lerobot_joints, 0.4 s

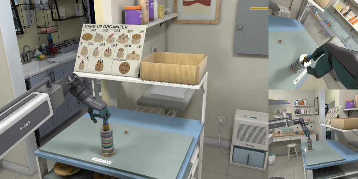R joints -6 96 57 -36 -82 70, 644 -41 205, 2 -2 -100, 44 -90 2, 29, tips 15 25 122, 23 68 123, 7 70 123, -9 32 78, -18 33 70. Torso joints 697. Base. Camera -277 -718 775, 83 44 -35, 46 -89 -4
{"j1.pos": -5.9, "j2.pos": 96.2, "j3.pos": 57.1, "j4.pos": -35.6, "j5.pos": -82.3, "j6.pos": 70.3, "grip.pos": 31, "thumb_x.pos": 15.2, "thumb_y.pos": 25.2, "thumb_z.pos": 122.3, "index_x.pos": 23.2, "index_y.pos": 68.2, "index_z.pos": 122.5, "middle_x.pos": 6.7, "middle_y.pos": 69.7, "middle_z.pos": 123.2, "ring_x.pos": -8.8, "ring_y.pos": 31.9, "ring_z.pos": 78.1, "little_x.pos": -18.5, "little_y.pos": 32.6, "little_z.pos": 70.1, "t1.pos": 697.4, "forward.pos": 0.0, "left.pos": 0.0, "turn_left.pos": 0.0}

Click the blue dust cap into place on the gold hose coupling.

{"j1.pos": -5.7, "j2.pos": 95.8, "j3.pos": 59.9, "j4.pos": -34.8, "j5.pos": -82.6, "j6.pos": 69.9, "grip.pos": 32, "thumb_x.pos": 15.3, "thumb_y.pos": 25.3, "thumb_z.pos": 122.3, "index_x.pos": 24.3, "index_y.pos": 70.8, "index_z.pos": 123.3, "middle_x.pos": 6.7, "middle_y.pos": 69.8, "middle_z.pos": 123.3, "ring_x.pos": -8.8, "ring_y.pos": 31.7, "ring_z.pos": 77.4, "little_x.pos": -18.1, "little_y.pos": 32.9, "little_z.pos": 70.7, "t1.pos": 696.2, "forward.pos": 0.0, "left.pos": 0.0, "turn_left.pos": 0.0}
